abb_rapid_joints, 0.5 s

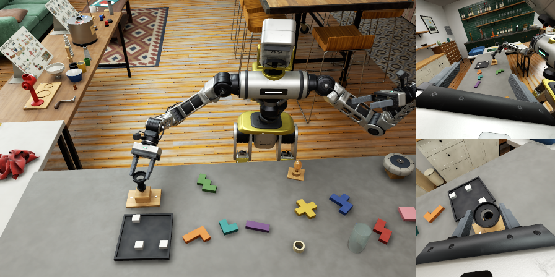R joints -6 51 32 108 -134 64 9, 468 -540 144, 80 -20 -56, -24 -97 0, 58. L joints 28 53 31 108 -45 90 -52, 333 295 405, 24 -97 -7, -88 -19 -43, 110. Torso joints 408. Base. Camera 1375 -178 1088, -77 -7 -64, -7 100 -3
T_ROB_R: MoveAbsJ [-6.4,50.6,31.8,108.2,-133.6,64.1,8.8], vmax, fine, tool0;
T_ROB_R: g_MoveTo 57.8;
T_ROB_L: MoveAbsJ [27.6,53.1,31.1,108.1,-45.2,89.9,-52.2], vmax, fine, tool0;
T_ROB_L: g_MoveTo 110.0;
Set_torso [408.3];
Set_base [0.0,0.0,0.0];

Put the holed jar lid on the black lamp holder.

T_ROB_R: MoveAbsJ [-6.8,49.8,31.3,107.6,-134.3,62.9,8.3], vmax, fine, tool0;
T_ROB_R: g_MoveTo 45.2;
Set_base [-0.2,0.0,0.0];
